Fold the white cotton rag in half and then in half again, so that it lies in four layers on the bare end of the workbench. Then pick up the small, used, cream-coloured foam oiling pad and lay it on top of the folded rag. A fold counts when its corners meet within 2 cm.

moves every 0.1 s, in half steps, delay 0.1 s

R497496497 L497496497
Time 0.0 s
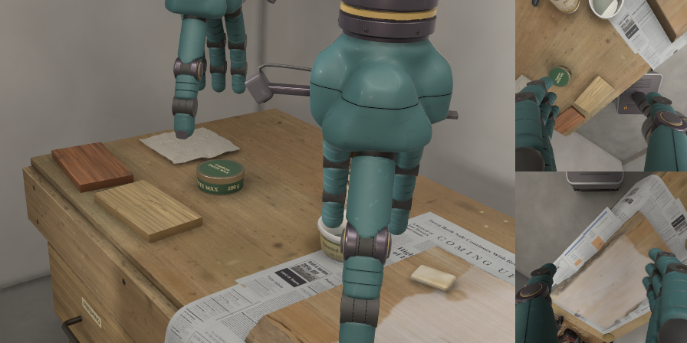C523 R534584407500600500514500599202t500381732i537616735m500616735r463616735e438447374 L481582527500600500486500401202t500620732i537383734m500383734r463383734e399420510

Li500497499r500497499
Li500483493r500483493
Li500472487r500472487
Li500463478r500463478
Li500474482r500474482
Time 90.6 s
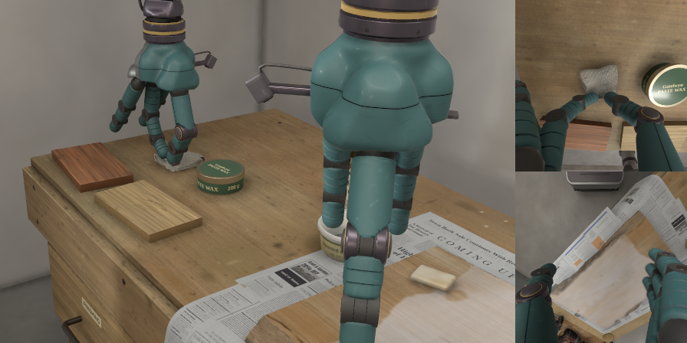C523 R534584407500600500514500599202t500381732i537616735m500616735r463616735e438447374 L456634597501600499565499424012t500522732i537339710m500481734r463339709e429456537

Li500496496
hold
L497496497i500496496
hold
L499498499
hold
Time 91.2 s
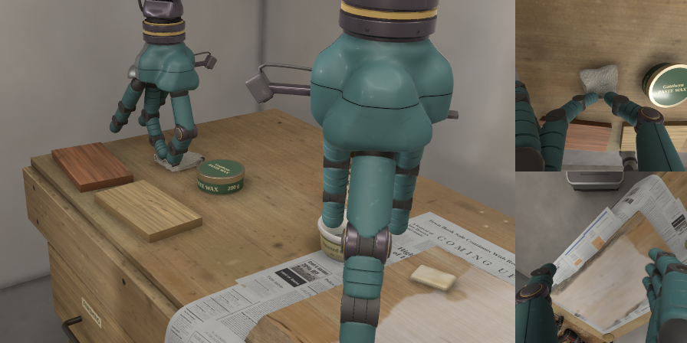C523 R534584407500600500514500599202t500381732i537616735m500616735r463616735e438447374 L456634597501600499565499424012t500522732i537339709m500481734r463339710e429456537

L497498497
L497498497
hold
hold
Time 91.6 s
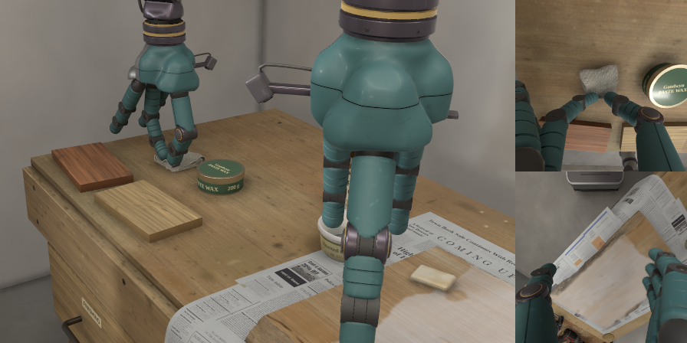C523 R534584407500600500514500599202t500381732i537616735m500616735r463616735e438447374 L456635596501600499565499424012t500522732i537339709m500481734r463339710e429456537

L497496500
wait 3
L497498497
hold
L497500497
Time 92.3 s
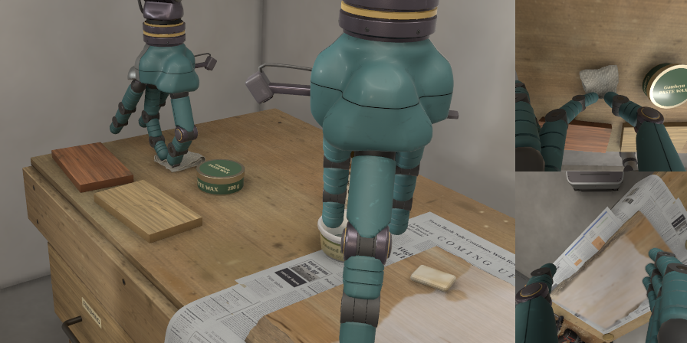C523 R534584407500600500514500599202t500381732i537616735m500616735r463616735e438447374 L456635597501600499565499424012t500522732i537339709m500481734r463339710e429456537

hold
hold
L499498499
hold
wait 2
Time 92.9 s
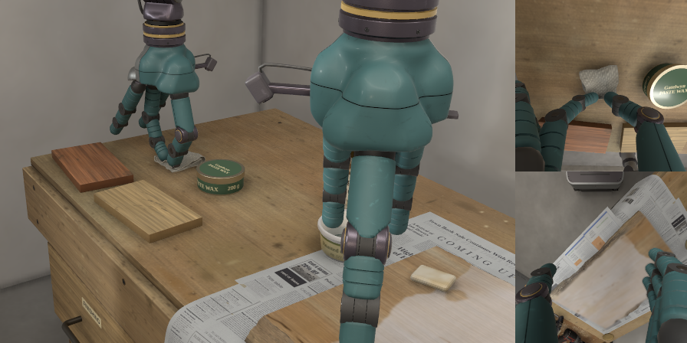C523 R534584407500600500514500599202t500381732i537616735m500616735r463616735e438447374 L456635597501600499565499424012t500521732i537339709m500481734r463339710e429457537

L497500500t500503500m500496501
L494498503t500504500m500495501
L494498506t500504500
L496500507t500504500m500495500
L499498510
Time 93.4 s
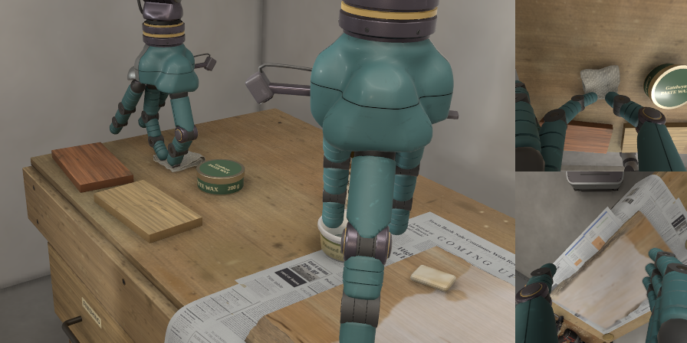C523 R534584407500600500514500599202t500381732i537616735m500616735r463616735e438447374 L455635597501600499565499424016t500524732i537339709m500480734r463339710e429457538

L500498514m500495501
L500498514t500501500i500497497m500498500r500497497
Lt500495499i500500499m500508498r500500499
Lt500490497i500505504m500515495r500505504
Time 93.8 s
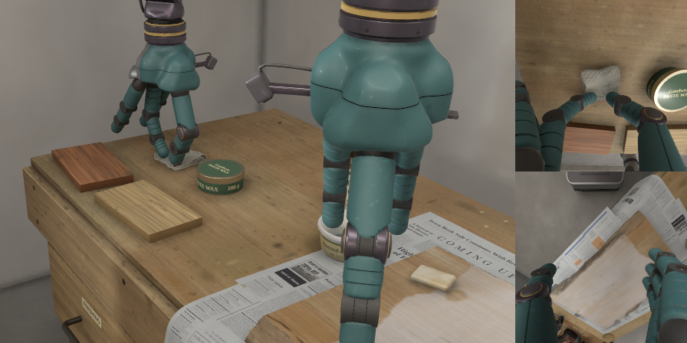C523 R534584407500600500514500599202t500381732i537616735m500616735r463616735e438447374 L456635600501600499565499424018t500525731i537341711m500479733r463341711e429458539

Lt500488496i500508506m500518494r500508507
Li500508506r500508506
Lt500495499i500506504m500504499r500507505
Lt500496499i500499500m500503499r500506504
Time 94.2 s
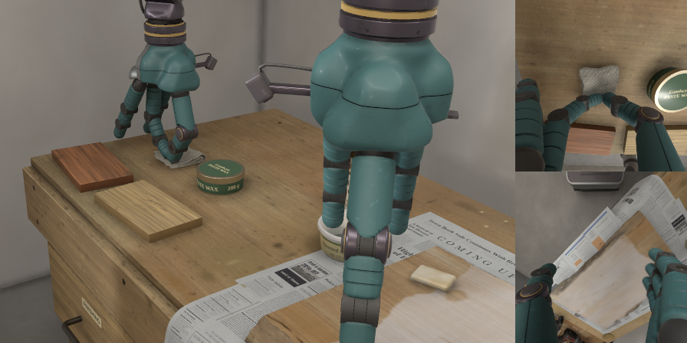C523 R534584407500600500514500599202t500381732i537616735m500616735r463616735e438447374 L456636600501600499565499424000t500517729i537356723m500492729r463352720e429458539

L499494499t500499500i500493495m500500501r500499500
L497490497t500503501i500488491m500494503r500489492
L497482497t500512502i500489491m500483504r500488491
L496474499t500506503i500488490m500489504
